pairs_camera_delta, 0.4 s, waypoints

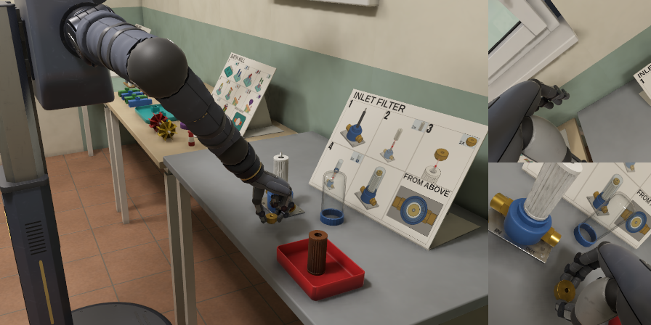R 65 128 1159, 1 93 38, 93 -15 34, 21, tips 15 28 124, 23 64 125, 6 63 125, -10 42 56, -22 41 51. L 47 -530 1300, 1 93 38, -87 19 -45, 96, tips 15 12 123, 21 -106 124, 4 -106 125, -13 -107 122, -28 -104 102. Camera 595, -1 -93 -38

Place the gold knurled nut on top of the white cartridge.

R: position x=+0 y=-34 z=-10 rotation rx=-0.1 ry=-19.3 rz=-7.2 grip=-14 thumb thumb_x=+1 thumb_y=+20 thumb_z=-6 index index_x=-1 index_y=-10 index_z=-3 middle middle_x=+0 middle_y=-8 middle_z=-3 ring ring_x=-1 ring_y=+1 ring_z=-1 little little_x=+0 little_y=+0 little_z=+0 | L: position x=+0 y=+0 z=+0 rotation rx=+0.0 ry=+0.0 rz=+0.0
